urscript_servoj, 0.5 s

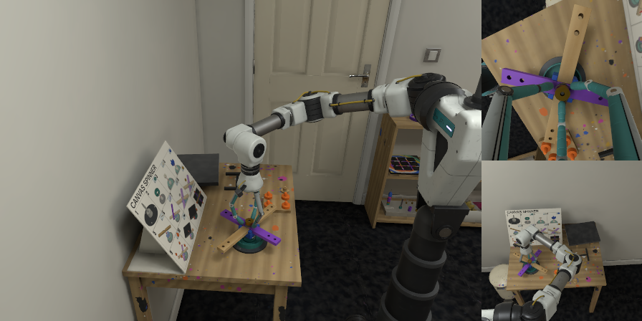R joints 68 35 -77 84 -109 88 -80, 550 -112 91, 0 0 -100, 61 -79 0, 38, tips 0 -25 199, 22 13 200, -22 13 200. Torso joints 437. Base. Camera 506 871 900, 7 -86 -50, -100 -7 0
servoj([1.1853, 0.6055, -1.3383, 1.4707, -1.8962, 1.5396, -1.3939])
rq_move(200)
set_thumb([0.000, -0.025, 0.199])
set_index([0.022, 0.013, 0.200])
set_middle([-0.022, 0.013, 0.200])
set_torso([0.437])
set_base([0.000, 0.000, 0.0000])

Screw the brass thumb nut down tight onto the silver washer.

servoj([1.2272, 0.6185, -1.4037, 1.4734, -1.8537, 1.5011, -2.1863])
